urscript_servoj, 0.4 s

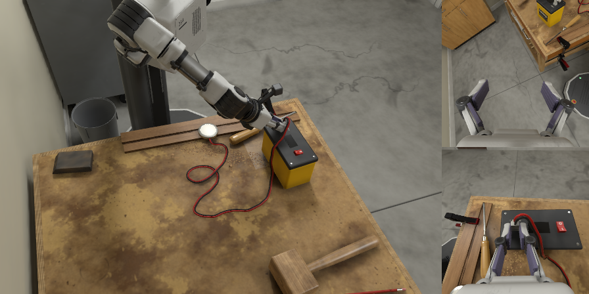R joints 154 33 99 27 -36 -91, 619 -320 1026, 47 57 -68, 77 -64 0, 15. L joints 169 12 89 30 -54 86, 588 219 1241, 48 -54 -69, -88 -34 -34, 96. Torso joints 547. Camera 840 -1163 1924, -28 58 -76, 89 46 2
servoj([2.6795, 0.5708, 1.7222, 0.4715, -0.6198, -1.5926]) # right
rq_move(216) # right
servoj([2.9572, 0.2149, 1.5468, 0.5160, -0.9462, 1.5000]) # left
rq_move(0) # left
set_torso([0.547])

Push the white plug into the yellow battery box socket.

servoj([2.6782, 0.5692, 1.7198, 0.4686, -0.6217, -1.5889]) # right
rq_move(254) # right
